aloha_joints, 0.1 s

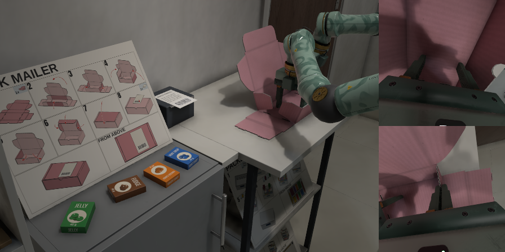R joints 79 27 -76 93 88 -106 98, 575 -115 63, 32 -1 -95, -3 -100 0, 3. L joints 63 3 -52 74 93 -135 10, 534 28 15, 0 0 -100, -100 3 0, 72. Torso joints 279. Base. Camera 72 1045 542, 58 -65 -49, -75 -66 -1
[1.095, 0.050, -0.912, 1.288, 1.620, -2.355, 0.168, 0.65, 1.387, 0.468, -1.330, 1.631, 1.543, -1.846, 1.715, 0.03, 0.279, 0.000, 0.000, 0.000]

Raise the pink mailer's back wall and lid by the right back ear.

[1.083, 0.048, -0.911, 1.274, 1.585, -2.328, 0.148, 0.65, 1.348, 0.489, -1.352, 1.704, 1.462, -1.820, 1.753, 0.05, 0.278, 0.000, 0.000, 0.000]
